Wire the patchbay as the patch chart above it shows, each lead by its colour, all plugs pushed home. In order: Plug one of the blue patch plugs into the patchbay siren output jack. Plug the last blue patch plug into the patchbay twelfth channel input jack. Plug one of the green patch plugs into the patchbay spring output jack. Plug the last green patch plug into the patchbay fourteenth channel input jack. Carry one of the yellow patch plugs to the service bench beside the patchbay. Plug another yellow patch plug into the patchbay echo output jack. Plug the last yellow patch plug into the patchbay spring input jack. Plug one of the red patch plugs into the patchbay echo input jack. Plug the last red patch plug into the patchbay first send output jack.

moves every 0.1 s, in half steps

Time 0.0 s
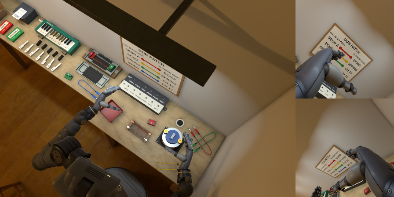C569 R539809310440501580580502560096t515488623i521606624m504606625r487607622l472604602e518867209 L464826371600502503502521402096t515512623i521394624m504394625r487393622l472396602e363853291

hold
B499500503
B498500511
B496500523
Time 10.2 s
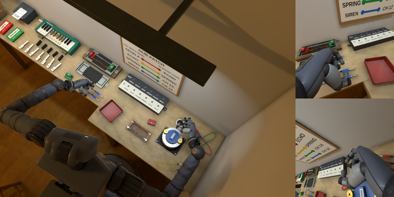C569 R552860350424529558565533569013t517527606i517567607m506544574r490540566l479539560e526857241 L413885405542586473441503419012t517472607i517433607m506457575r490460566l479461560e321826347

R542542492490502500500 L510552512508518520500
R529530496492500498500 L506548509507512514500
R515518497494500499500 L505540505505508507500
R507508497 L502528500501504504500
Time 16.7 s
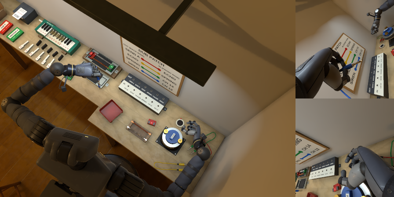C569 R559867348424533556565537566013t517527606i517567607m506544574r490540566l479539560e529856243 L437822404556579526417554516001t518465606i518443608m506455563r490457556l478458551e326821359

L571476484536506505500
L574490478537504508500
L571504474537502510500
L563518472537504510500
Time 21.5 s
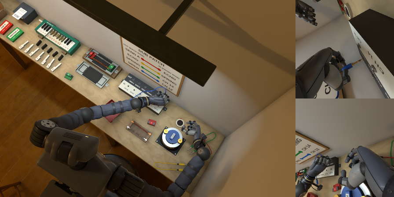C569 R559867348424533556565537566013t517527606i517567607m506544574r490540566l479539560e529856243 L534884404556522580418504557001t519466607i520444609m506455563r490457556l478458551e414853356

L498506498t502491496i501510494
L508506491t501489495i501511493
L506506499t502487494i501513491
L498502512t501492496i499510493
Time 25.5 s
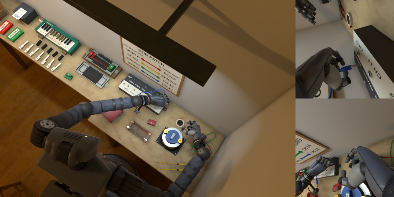C569 R559867348424533556565537566013t517527606i517567607m506544574r490540566l479539560e529856243 L533890402551545573417504556008t517470606i518437608m506456566r490458557l478459551e414849362

L502476509t500498500i500502500m500500507r500501508l501502507
L502478511t500495500i501505500
L499490504i501505500
Li501505500
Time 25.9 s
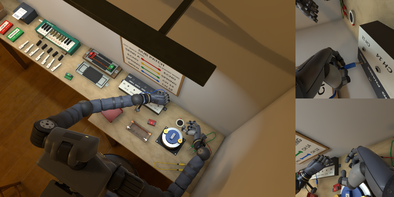C569 R559867348424533556565537566013t517527606i517567607m506544574r490540566l479539560e529856243 L533886403551545573417504556002t518466606i518441608m506457574r490459566l479461559e414847364

Li500505500
Lt500503500i500501499
Lt500499498i500503497m500500499r500500499l500499499
Lt501496497i501504497m500500497r500500497l501500497
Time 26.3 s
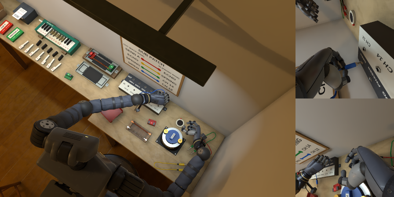C569 R559867348424533556565537566013t517527606i517567607m506544574r490540566l479539560e529856243 L533886403551545573417504556002t518466606i519443607m506457574r490459566l479461559e414847364

Ll501500497
L500506500i501505498m500500497r500500497l501500497
L500512500t500496499m500500497r500500497l500500497
L498520500t500495499i501506498m500500497r500500497
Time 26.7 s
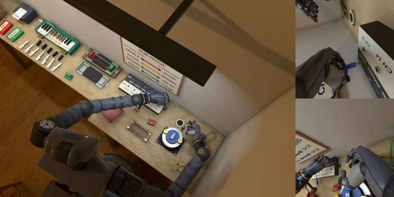C569 R559867348424533556565537566013t517527606i517567607m506544574r490540566l479539560e529856243 L533886403552545573417504556000t518465605i519444607m506457570r490460562l479461556e414847364

L498524502t501494497i501507497m500500497r500500497l500499498
L498528502t502492496i502508496m500500497r500500497l500499498
L498534502t502491496i502509496m500500497
L497540504t502490495i502510495m500500497r500499498l500499498
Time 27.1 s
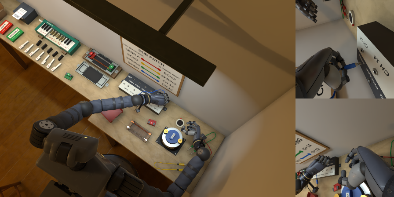C569 R558867348424533556565536566013t517527606i517567607m506544574r490540566l479539560e529856243 L534887403552544573417505556000t516465606i520444607m506456566r490460558l479460552e415847363

L495546503t503489494i501511494
L497540504m500499498l500499499
Lt505489495r499499499l500499499
Lm500499499
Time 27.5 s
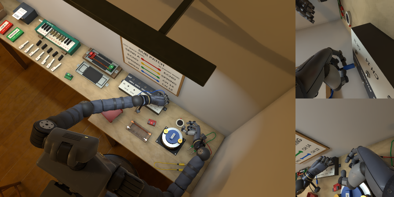C569 R559867348424533556565537566013t517527606i517567607m506544574r490540566l479539560e529856243 L534891403552545573417505556000t514465605i522444607m506456563r490459557l478459551e416847363

hold
Lr500499499
L496526501
L495532503
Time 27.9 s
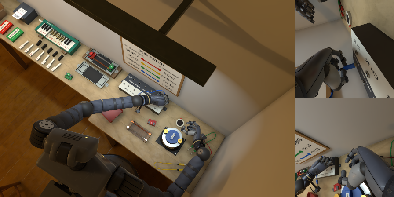C569 R558867348424533556565536566013t517527606i517567607m506544574r490540566l479539560e529856243 L534891403552544573417505556000t514464605i523444607m506455563r490457556l478458550e416847363

L495534503
Lt505490496
L496524501t503496498i499505497
L496514501t501500500i500499500
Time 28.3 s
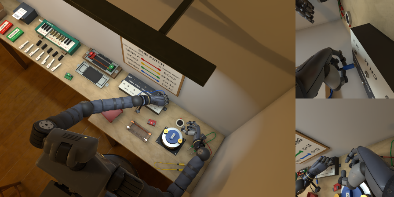C569 R558867348424533556565536566013t517527606i517567607m506544574r490540566l479539560e529856243 L533891403552544573417505556000t512464605i522444607m506455563r490457556l478458550e416847363

L496506501t500502500i500498500
L498500502t501504501i501498500
L498496500t501505501i501497500
L495494497t502508501i499492500m500501504r500502502l500500502
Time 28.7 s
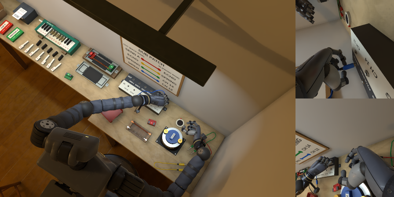C569 R559867348424533556565537566013t517527606i517567607m506544574r490540566l479539560e529856243 L533891403551546573417504556006t513469605i523440608m506455563r490457556l478458550e415848363

L490492488t503505501i497492500m500500506r500502506l500501503
L484488476t503503501i496495500m500500506r500500505l501502506
L480480469t503500501i497498500m500500506r500500503l500501503
L475472464i498500500m500501505r500500502l501502503
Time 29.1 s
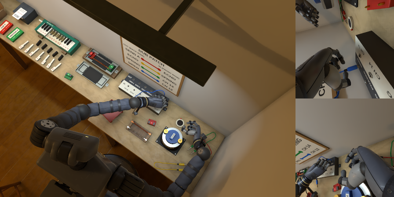C569 R559867348424533556565537566013t517527606i517567607m506544574r490540566l479539560e529856243 L529888398551545573417504556013t516473606i519433607m506456571r490459561l478460555e410852360

L474470466i498500500r500500502l501501503
L477474471m500500502r500500502l501501503
L487484483r500500502
Lr500500502l500500501
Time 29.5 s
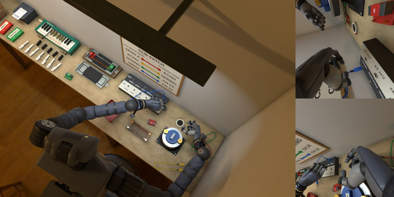C569 R559867348424533556565537566013t517527606i517567607m506544574r490540566l479539560e529856243 L525883393551545573417504556013t517473607i517433607m506456574r490459564l479461558e404856356

L500500500l500500501
Lr500501501
Lr500501501
R493498503 L494492491
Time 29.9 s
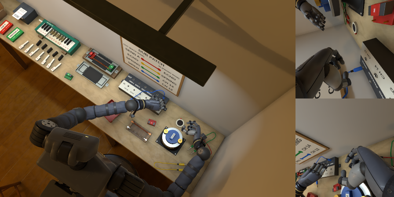C569 R559867348424533556565537566013t517527606i517567607m506544574r490540566l479539560e529856243 L525883393551545573417504556013t517473607i517433607m506456574r490460566l479461559e404856356

R487496505498498502500 L486480479
R477492512493498505500 L473468470
R468486518491498506500 L459462469500500502500
R454484525488496510500 L446460485497500505500e453508499
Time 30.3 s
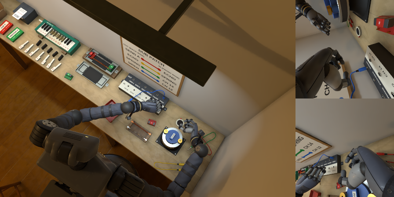C569 R553865351422533553563542565013t517527606i517567607m506544574r490540566l479539560e530855244 L519876387551546573417503556013t517473607i517433607m506456574r490460566l479461559e398859354

R443484531483496511500 L434464505494500507500
R431488539479498512500 L425472528494500511500
R424494544477498514500 L418476543493500513500
R419502545473500515500 L414476550493500513500
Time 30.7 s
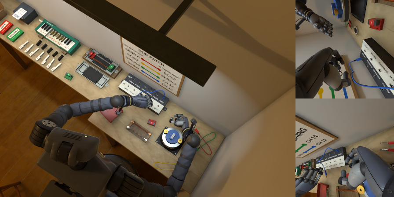C569 R538863359418533547557558558013t517527606i517567607m506544574r490540566l479539560e531855250 L502870393547553570417499556013t517473607i517433607m506456574r490460566l479461559e385855361

R418508543470502516500 L412476552493498513500
R418514543471506514500 L412476552491498514500
R418516543471508512500 L414476550491500514500
R418516543469510510500 L414476550493500515500e434448532
